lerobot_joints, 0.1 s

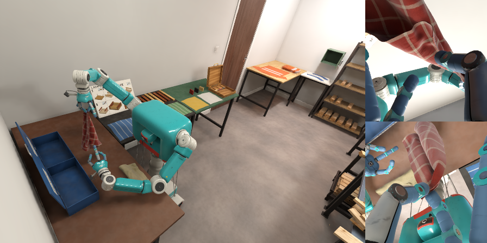R joints 134 58 -93 75 -50 110 39, 436 -215 440, -1 -1 -100, -99 -15 1, 0, tips 0 -4 122, 81 0 120, 0 8 122, -75 0 121. L joints 50 11 -30 72 129 -59 -168, 478 -93 197, -18 -96 20, 98 -19 -3, 31, tips 0 22 123, 92 0 112, 0 -22 123, -95 0 109. Torso joints 381. Base. Camera 868 783 1116, -68 -47 -56, -65 75 15
{"right_j1.pos": 134.3, "right_j2.pos": 58.0, "right_j3.pos": -92.8, "right_j4.pos": 75.1, "right_j5.pos": -50.0, "right_j6.pos": 109.5, "right_j7.pos": 38.9, "right_grip.pos": 0, "right_thumb_x.pos": 0.0, "right_thumb_y.pos": -4.2, "right_thumb_z.pos": 122.3, "right_index_x.pos": 81.1, "right_index_y.pos": 0.0, "right_index_z.pos": 120.0, "right_middle_x.pos": 0.0, "right_middle_y.pos": 7.9, "right_middle_z.pos": 122.5, "right_ring_x.pos": -75.4, "right_ring_y.pos": 0.0, "right_ring_z.pos": 121.5, "left_j1.pos": 49.8, "left_j2.pos": 10.5, "left_j3.pos": -30.4, "left_j4.pos": 71.8, "left_j5.pos": 128.6, "left_j6.pos": -58.6, "left_j7.pos": -167.8, "left_grip.pos": 24, "left_thumb_x.pos": 0.0, "left_thumb_y.pos": 22.3, "left_thumb_z.pos": 123.0, "left_index_x.pos": 92.2, "left_index_y.pos": 0.0, "left_index_z.pos": 112.0, "left_middle_x.pos": 0.0, "left_middle_y.pos": -22.0, "left_middle_z.pos": 123.3, "left_ring_x.pos": -95.5, "left_ring_y.pos": 0.0, "left_ring_z.pos": 109.3, "t1.pos": 381.3, "forward.pos": 0.0, "left.pos": 0.0, "turn_left.pos": 0.0}

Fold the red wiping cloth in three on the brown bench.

{"right_j1.pos": 134.6, "right_j2.pos": 58.1, "right_j3.pos": -93.3, "right_j4.pos": 75.5, "right_j5.pos": -49.7, "right_j6.pos": 109.1, "right_j7.pos": 25.4, "right_grip.pos": 0, "right_thumb_x.pos": 0.0, "right_thumb_y.pos": 22.5, "right_thumb_z.pos": 98.4, "right_index_x.pos": 84.6, "right_index_y.pos": 0.0, "right_index_z.pos": 117.4, "right_middle_x.pos": 0.0, "right_middle_y.pos": -31.1, "right_middle_z.pos": 85.1, "right_ring_x.pos": -75.1, "right_ring_y.pos": 0.0, "right_ring_z.pos": 121.6, "left_j1.pos": 49.3, "left_j2.pos": 9.8, "left_j3.pos": -29.7, "left_j4.pos": 71.6, "left_j5.pos": 128.1, "left_j6.pos": -58.7, "left_j7.pos": -169.1, "left_grip.pos": 25, "left_thumb_x.pos": 0.0, "left_thumb_y.pos": 22.6, "left_thumb_z.pos": 123.1, "left_index_x.pos": 94.6, "left_index_y.pos": 0.0, "left_index_z.pos": 109.8, "left_middle_x.pos": 0.0, "left_middle_y.pos": -22.6, "left_middle_z.pos": 123.5, "left_ring_x.pos": -97.0, "left_ring_y.pos": 0.0, "left_ring_z.pos": 108.7, "t1.pos": 381.9, "forward.pos": 0.0, "left.pos": 0.0, "turn_left.pos": 0.0}
